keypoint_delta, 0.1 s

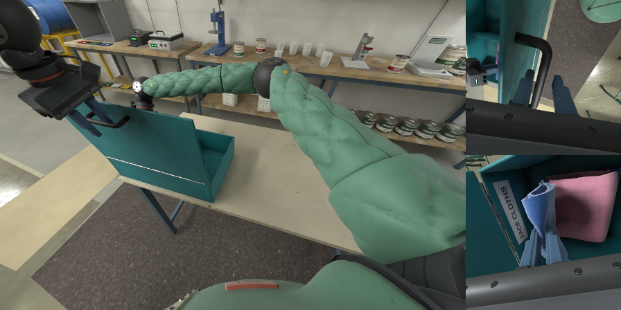R -384 468 546, -15 86 -49, 26 51 82, 9. L -321 238 325, 5 99 16, -30 16 -94, 29. Base. Head -12 46. Camera 624, 0 72 69, 100 0 0

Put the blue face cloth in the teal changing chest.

R504507513502507509500501502 L500500500 B500500500 E500500
